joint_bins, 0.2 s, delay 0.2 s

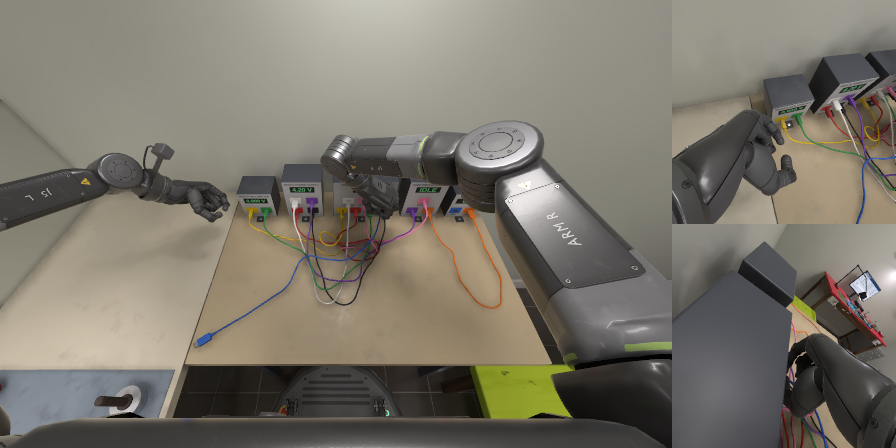R joints 92 3 -118 59 -90 104 -26, 521 -123 866, -5 -6 -100, -18 -98 6, 0, tips 16 38 107, 20 52 109, 7 46 62, -10 43 56, -22 42 51. L joints 95 67 -111 91 -61 43 -155, 482 287 911, -29 -61 -74, -94 3 34, 8, tips 18 -30 107, 18 -64 108, 7 -43 74, -10 -40 66, -21 -39 59. Torso joints 300. Base. Head 0 50. Camera 87 3 1384, 61 0 -79, 0 -100 0

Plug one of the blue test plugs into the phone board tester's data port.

128 126 128 125 127 128 124 0 128 128 128 128 128 128 128 128 128 128 128 128 128 128 128 128 128 128 127 128 128 128 21 128 128 128 128 128 128 128 128 128 128 128 128 128 128 128 128 128 128 128 128 128
